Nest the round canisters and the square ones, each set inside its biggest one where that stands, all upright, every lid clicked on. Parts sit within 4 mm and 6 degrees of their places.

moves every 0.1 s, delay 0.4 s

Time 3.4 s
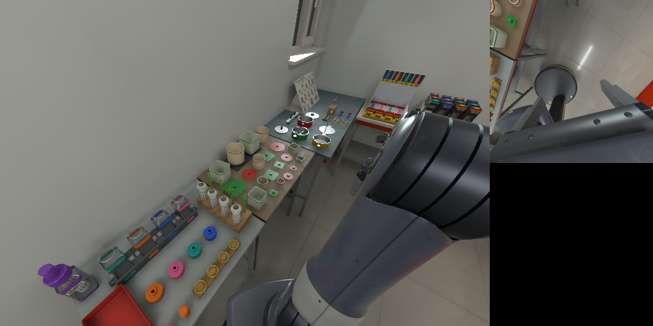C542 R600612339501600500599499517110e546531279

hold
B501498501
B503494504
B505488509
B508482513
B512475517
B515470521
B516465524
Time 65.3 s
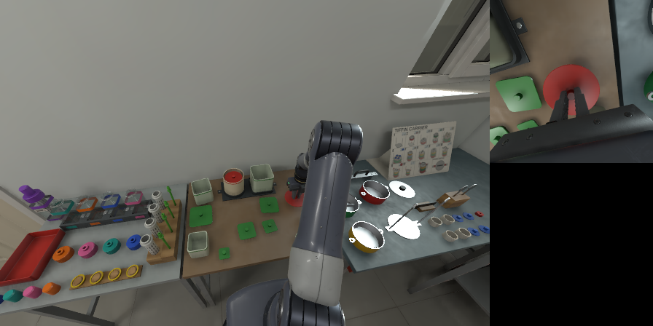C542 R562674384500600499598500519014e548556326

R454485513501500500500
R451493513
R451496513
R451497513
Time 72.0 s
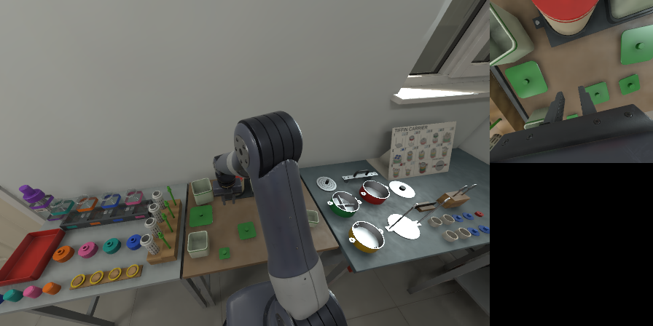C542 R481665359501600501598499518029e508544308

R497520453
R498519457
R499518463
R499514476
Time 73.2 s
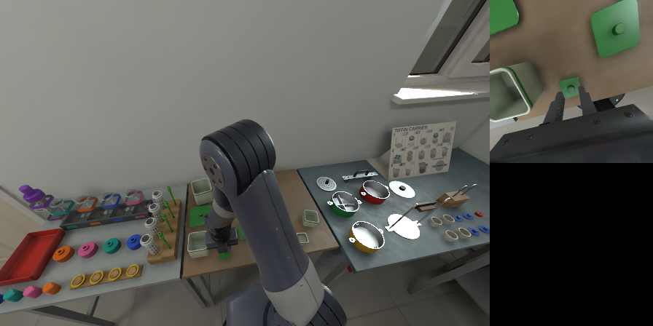C542 R478684322500600501598499517029e497545302

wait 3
R501507500
R501514500499500501500
R500514500
R501510500
R501505500
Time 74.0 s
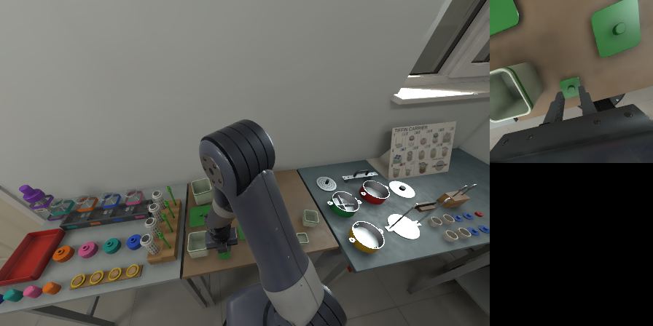C542 R478685322500600501598499517029e496546303

hold
hold
R501500499500500500477
hold
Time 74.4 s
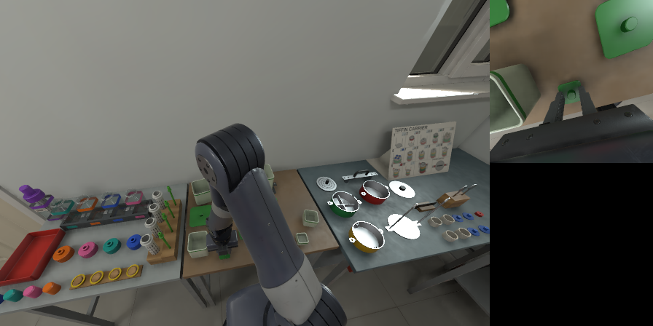C542 R478690322500600500598500517030e493550306

hold
R500500500
hold
hold
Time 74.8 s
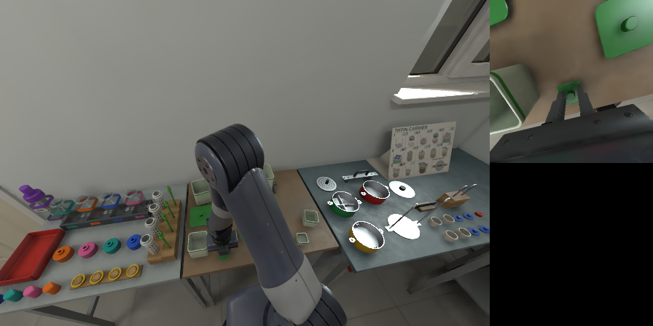C542 R478690322500600500598500517016e493550306

R501496500
R501489500
R508481501
R521476503
R534479505500501500500
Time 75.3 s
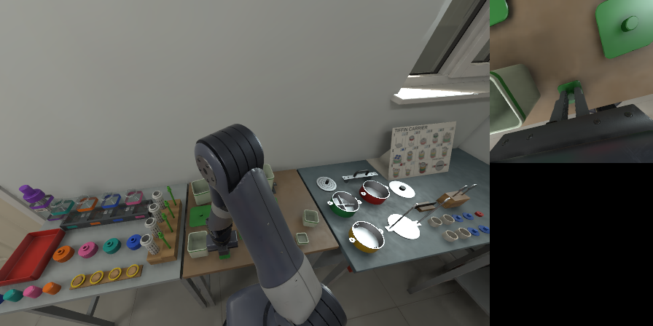C542 R478690322500600500598500517014e494549306

R544488507500502500500
R548495508500502500500
R550497508500502499500
R550498508500502499500
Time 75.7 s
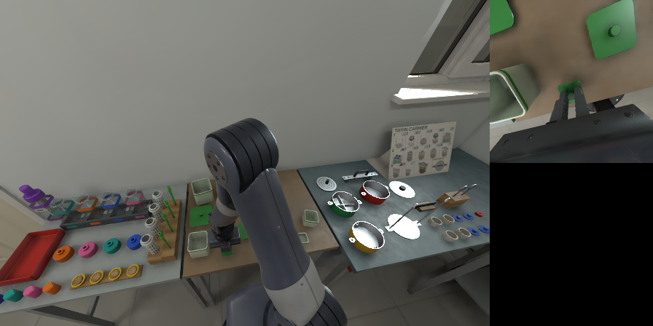C542 R484682323499600500598501517014e504542302

R549498508501502499500
R550498508501502499500
R550498509500502499500
R550498509
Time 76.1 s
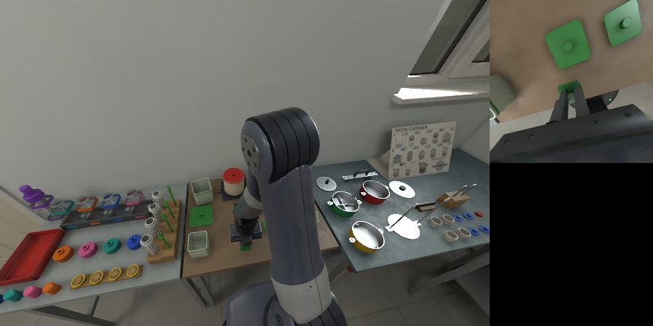C542 R505679326499600499599501514014e517540304

R550497509500502499500
R550497509
R551498509500502499500
R547499508
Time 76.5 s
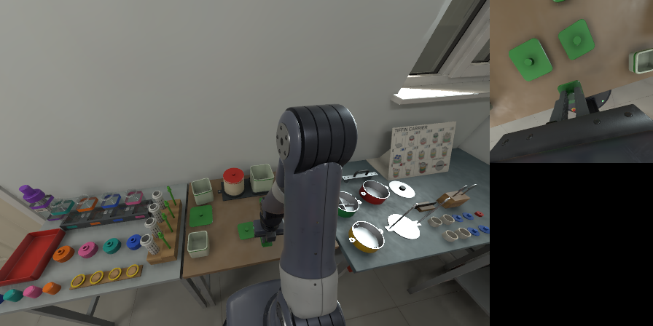C542 R527678330499600499599501511014e531539306

R542500507500501499500
R534502506
R521504504500501500500
R510504502
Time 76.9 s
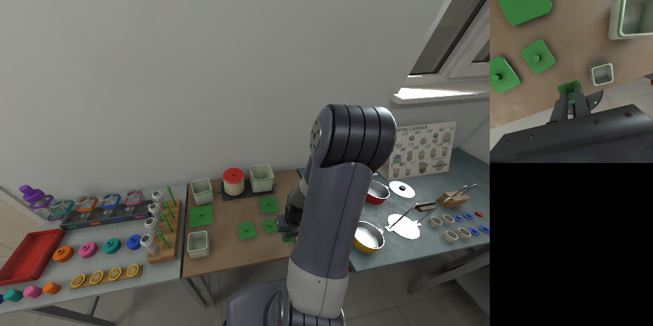C542 R548677334500600499600500508014e543540305

hold
hold
R500500500
hold
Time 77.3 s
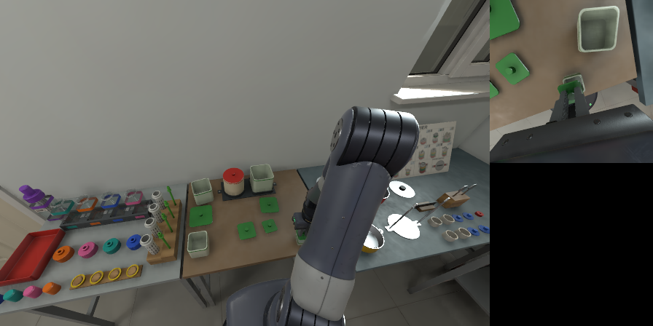C542 R561678336500600499600500507014e550542307

R500503500501501500500
R500509499501503499500
R501512499
R500511500500501500500
R500508500
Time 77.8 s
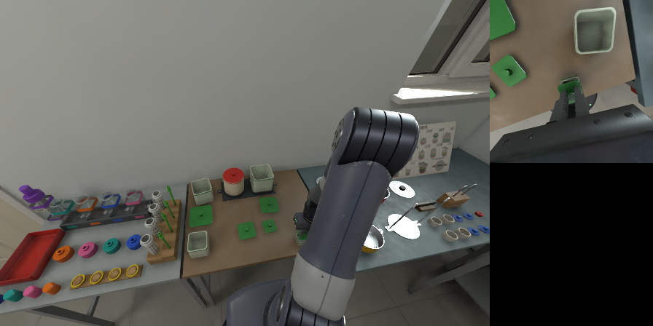C542 R561679336500600500600500507014e550542308

R500506499
R500505500
R500506500
R500508500
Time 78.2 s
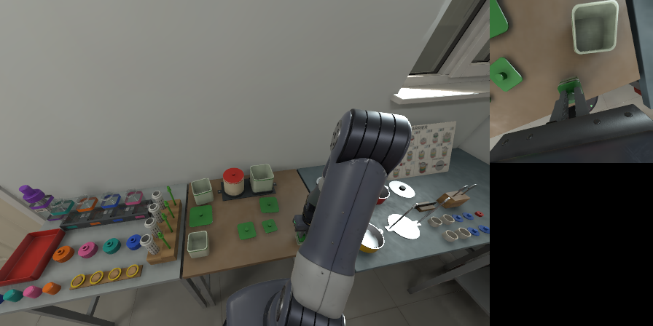C542 R561684336501600500600499504014e552545312

R500510499
R500511499
hold
hold
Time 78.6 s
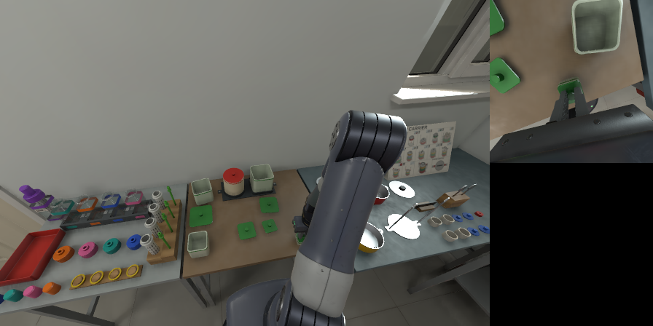C542 R561685337501600500600499504014e552546313

R500503499
R500493500
R502475502500501500500
R504459505
R509458514500504500500
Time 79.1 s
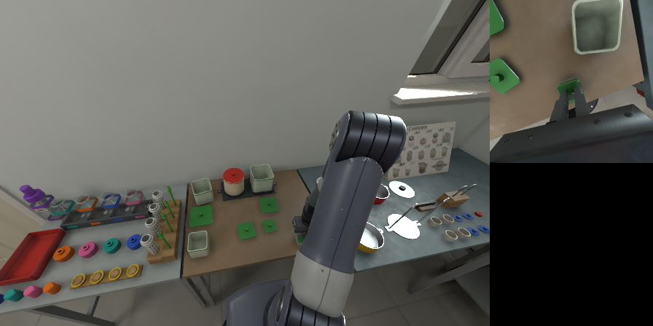C542 R561685336501600501600499504014e552546313

R515466524500506500500
R520481531500508500500
R522493534500509500500
R522502534499509500500
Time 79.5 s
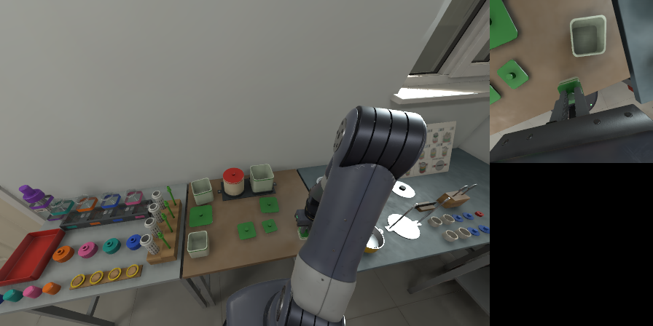C542 R563671340501600501600499501014e548538301

R519506530500508500500
R512509519500505500500
R506510509
R502506503501501500500
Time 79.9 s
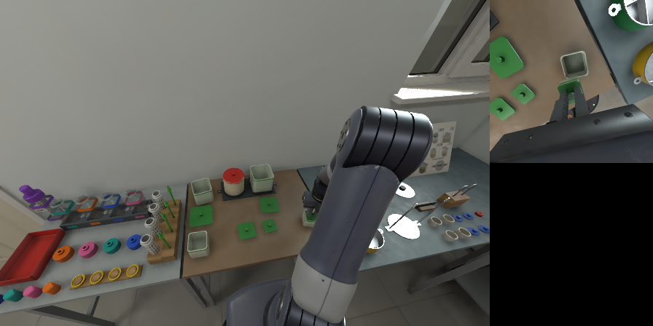C542 R572666354501600499599499488014e551541306

hold
hold
hold
hold
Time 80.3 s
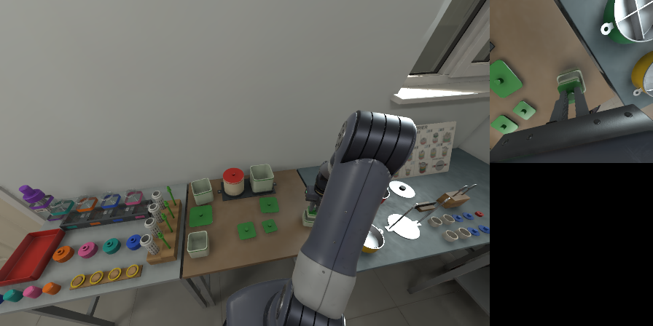C542 R576670359500600500599500483014e554545311

hold
hold
R499499499
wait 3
R500505499500500500505
R500512498
